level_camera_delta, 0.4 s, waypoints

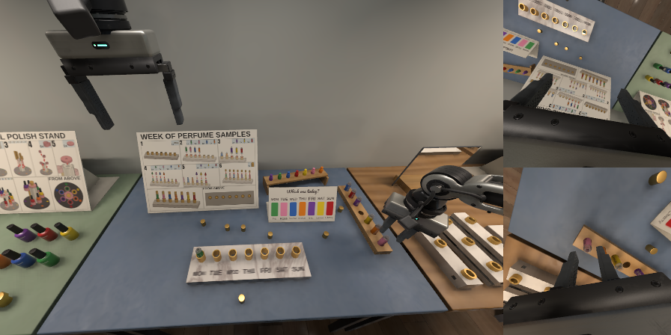R 408 460 250, 0 100 0, -74 0 67, 32. L -191 124 281, 0 100 0, -99 0 -16, 110. Base. Camera 547, 0 64 76, 100 0 0

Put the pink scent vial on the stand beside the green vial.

R500537500500500500500 L500500500 B500500500
